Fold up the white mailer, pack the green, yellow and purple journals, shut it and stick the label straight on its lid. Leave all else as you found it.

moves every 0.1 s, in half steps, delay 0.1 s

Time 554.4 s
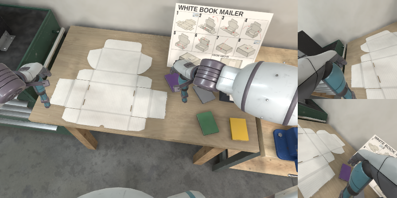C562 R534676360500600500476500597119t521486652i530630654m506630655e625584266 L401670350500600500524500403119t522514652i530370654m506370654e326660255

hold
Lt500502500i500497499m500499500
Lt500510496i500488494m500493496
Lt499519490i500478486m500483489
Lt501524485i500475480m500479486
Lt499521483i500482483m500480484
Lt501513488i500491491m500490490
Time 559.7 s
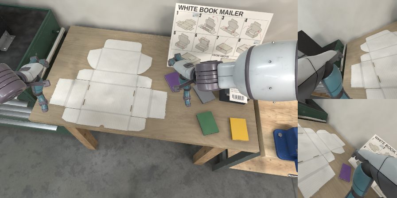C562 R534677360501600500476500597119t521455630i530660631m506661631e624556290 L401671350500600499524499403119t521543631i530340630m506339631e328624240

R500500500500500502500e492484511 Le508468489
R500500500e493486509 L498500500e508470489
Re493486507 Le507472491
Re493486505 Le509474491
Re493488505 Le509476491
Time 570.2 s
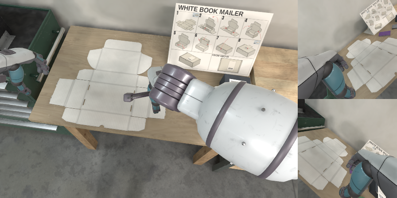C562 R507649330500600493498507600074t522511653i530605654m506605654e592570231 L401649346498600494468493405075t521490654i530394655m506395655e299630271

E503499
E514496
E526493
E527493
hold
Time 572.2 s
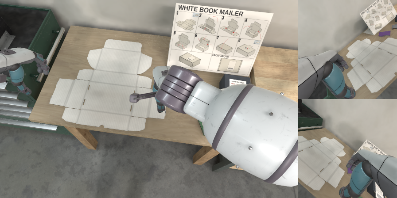C562 R512648331501600497499503600074t522511653i530605654m506605654e594568226 L401649346498600494468493405075t521490654i530394655m506395655e299630271

R535494503508504499500e510494472
R536492501508504499500e510492470
R540494500508504501500e511494466
R542496500508504501500e513496464
R544494497510504500500e514494457
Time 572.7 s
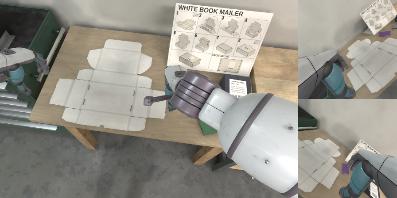C562 R521647331500600503503497600074t522511653i530605654m506605654e597567220 L401649346498600494468493405075t521490654i530394655m506395655e299630271

R546492495510504500500e513496455
R548492495512504500500e513500453
R549496492512504502500e513502450
R549494491513504504500e512502446
R549496489511504504500e512504446
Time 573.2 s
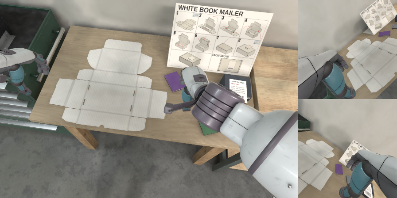C562 R534645331500599513506487599074t522511653i530605654m506605654e600566208 L401649346498600494468493405075t521490654i530394655m506395655e299630271

R547502487510504502500e512512448
R544500485513504504500e510516446
R540500484513504506500e510518444
R538504482511504506500e508524446
R535508478509506507500e508526446
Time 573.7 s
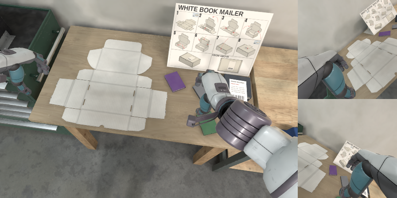C562 R546645327495597526511475596074t522511653i530605654m506605654e604571190 L401649346498600493468493405075t521490654i530394655m506395655e299630271

R531508479509506509500e505526451
R527518478510506511500e503530455
R521518481510508513500e503534455
R517518479508508513500e504534457
R511524480506508513500e500538462
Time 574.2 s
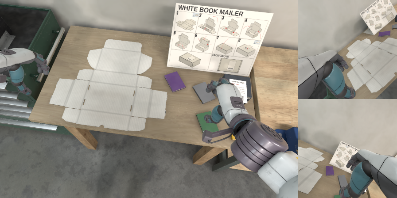C562 R553647323489593534519468593074t522511653i530605654m506605654e604577179 L401649346498600494468493405075t521490654i530394655m506395655e299630271

R507524483508510515500e499542466
R504526483506510515500e497542468
R500524486504508516500e498542472
R498524490504508516500e494548475
R499520494504508514500e493552479
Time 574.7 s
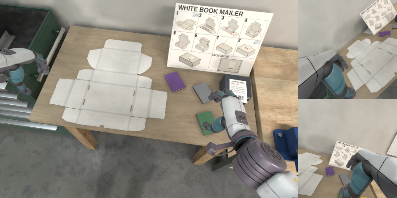C562 R554654318479589540531467589074t522511653i530605654m506605654e604588171 L401649346498600493468493405075t521490654i530394655m506395655e299630271

R500514500502510512500e494548487
R502514502498510510500e493550493
R505520503493510509500e493552497
R507516507493510509500e492552501
R508510511491508507500e493546507
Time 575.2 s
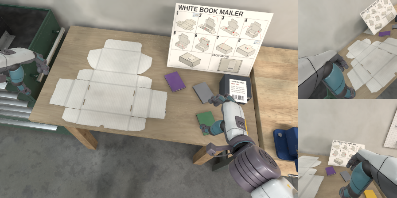C562 R554658318474587542542471586074t522511653i530605654m506605654e603601167 L401649346498600494468493405075t521490654i530394655m506395655e299630271

R505510509489506506500e492546511
R499510508487504506500e492544515
R491508509487502506500e491542522
R485508510485498506500e492540526
R477502510485494508500e490540528
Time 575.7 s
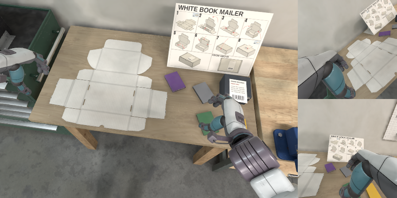C562 R554662320470589534547483586074t522511653i530605654m506605654e601613171 L401649346498600493468493405075t521490654i530394655m506395655e299630271

R469506509485492508500e491540532
R465502511487492506500e491534536
R461500510486490504500e490532540
R459496510488486504500
R459502512488486502500
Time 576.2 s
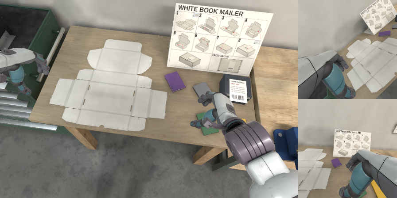C562 R545662322462590520542497591074t522511653i530605654m506605654e598623180 L401648346498600494468493405075t521490654i530394655m506395655e299630271

R460500514490486500500
R460498516491486497500e491520546
R460500516493486495500e491514548
R460500518495488495500e489514548
R463498520495488493500e487514548
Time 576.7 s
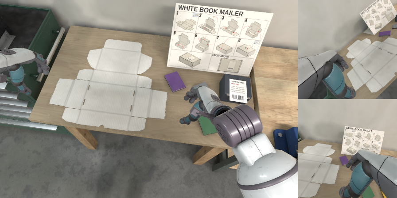C562 R534662325462592506529505596074t522511653i530605654m506605654e595630192 L401649346498600493468493405075t521490654i530394655m506395655e299630271

R467498519495488491500e487510550
R468498519496488488500e487508548
R467500519496490488500e487506548
R468494519498490488500e489502548
R468494519498490488500e489500546
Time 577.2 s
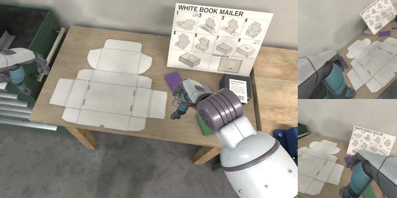C562 R525662330470595499519507598074t522511653i530605654m506605654e591633205 L401649346498600494468493405075t521490654i530394655m506395655e299630271

R470494519498490488500e489498546
R472488518498490488500e489494544
R476494514496492488500e488496540
R476490516498492490500e490494538
R478490513498492490500e489492536
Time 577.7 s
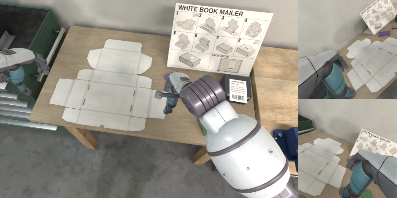C562 R518660334481598494511508599074t522511653i530605654m506605654e588632217 L401649346498600494468493405075t521490654i530394655m506395655e299630271

R480490513498492490500e491492536
R479488511498492490500e491490534
R481492511498494490500e490492530
R483488511501494492500e492490528
R485492508501494492500e491492524
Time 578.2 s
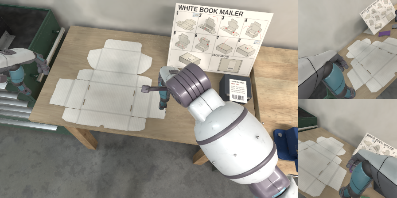C562 R513658338490599492505509599074t522511653i530605654m506605654e586630227 L401649346498600494468493405075t521490654i530394655m506395655e299630271

R489494508499496492500e493492521
R489490508499496494500e493490519
R491494505499496494500e494492517
R492496503e496496515
R495494505499498496500e498496512
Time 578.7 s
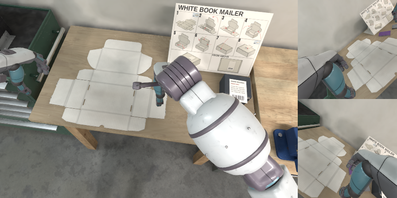C562 R510656340497600491501509600074t522511653i530605654m506605654e584627232 L401649346498600494468493405075t521490654i530394655m506395655e299630271

R494496503e497496509
R496496503502498498500
hold
hold
hold
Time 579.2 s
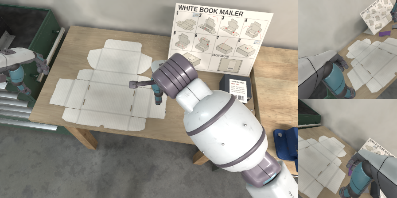C562 R509655341500600492500508600074t522511653i530605654m506605654e583626234 L401649346498600494468493405075t521490654i530394655m506395655e299630271

hold
Re492516503
Re480540503
Re470558503
Re464562503
